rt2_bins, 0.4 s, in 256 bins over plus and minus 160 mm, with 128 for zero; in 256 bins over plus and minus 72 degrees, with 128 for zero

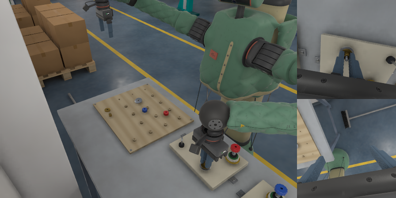R 645 -367 1091, 0 0 -100, 0 -100 0, 110. L 647 441 873, 0 0 -100, 0 -100 0, 13. Camera 1048 765 1497, -40 -70 -59, -86 52 -3

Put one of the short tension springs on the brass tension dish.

0 128 128 128 128 128 128 0 128 128 127 128 128 128 191
